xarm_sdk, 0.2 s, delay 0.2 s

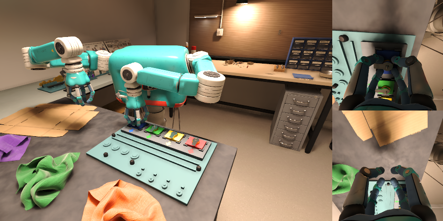R 409 -175 942, 0 -1 -100, -47 88 -1, 23, tips 0 -19 123, 19 0 123, 0 18 123, -19 0 124. L 368 39 845, 2 -1 -100, -85 -52 -2, 29, tips 0 20 123, 21 0 123, 0 -22 123, -21 0 123. Base. Camera 954 319 1221, -86 -22 -46, -23 97 -3
right.set_servo_cartesian([409.0, -174.8, 941.8, -179.6, 0.1, -152.1])
right.set_gripper_position(158)
right.move_thumb(0.0, -18.7, 123.4)
right.move_index(18.6, 0.0, 123.4)
right.move_middle(0.0, 18.1, 122.8)
right.move_ring(-18.5, 0.0, 123.5)
left.set_servo_cartesian([367.7, 38.7, 845.0, -179.1, -0.9, -58.7])
left.set_gripper_position(194)
left.move_thumb(0.0, 20.3, 122.6)
left.move_index(20.6, 0.0, 122.9)
left.move_middle(0.0, -21.9, 122.6)
left.move_ring(-21.2, 0.0, 122.7)
base.move(0.0, 0.0, 0.0)

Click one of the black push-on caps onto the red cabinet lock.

right.set_servo_cartesian([409.0, -174.7, 941.9, -179.6, 0.1, -152.1])
right.set_gripper_position(161)
right.move_thumb(0.0, -18.4, 123.2)
right.move_index(19.0, 0.0, 123.2)
right.move_middle(0.0, 18.4, 123.0)
right.move_ring(-19.0, 0.0, 123.3)
left.set_servo_cartesian([368.0, 39.6, 852.7, -179.1, -0.9, -58.7])
left.set_gripper_position(176)
left.move_thumb(0.0, 18.4, 122.6)
left.move_index(18.1, 0.0, 123.0)
left.move_middle(0.0, -18.0, 122.7)
left.move_ring(-18.3, 0.0, 122.7)
base.move(-0.1, 0.0, 0.0)
